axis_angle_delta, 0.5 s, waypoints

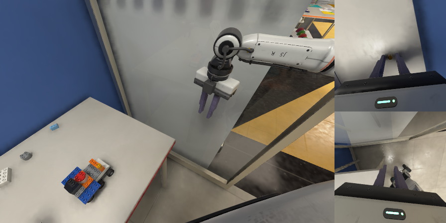R 449 -260 178, 0 1 -100, -87 -50 0, 28. L 246 801 20, -5 9 -99, 82 57 1, 38. Base. Head -15 47. Camera 147 -21 562, 66 -18 -73, -26 -97 0

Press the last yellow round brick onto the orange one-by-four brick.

right position: 0.0 0.0 0.0
left position: 0.0 0.0 0.7; gripper: 0.0
base: 0.0 0.0 0.0
head: 0.1 0.0
